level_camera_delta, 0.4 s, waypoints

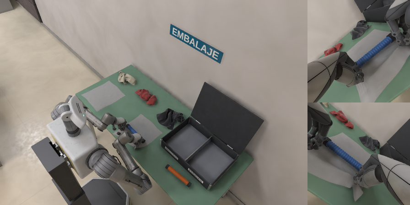R -109 1562 959, -2 100 -2, 71 3 70, 0, tips 18 47 135, 25 54 136, 7 55 136, -11 51 132. L -230 1565 1095, -3 100 -2, -79 -3 -62, 0, tips 18 -45 134, 25 -56 136, 6 -54 135, -11 -55 131. Base. Camera 1603, 2 75 67, 100 -2 0

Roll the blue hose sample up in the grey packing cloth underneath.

Rt503529486i496483492m499491495r500500500 L496501494501500498516t497517500i502484501m500483501r500484501 B500500500
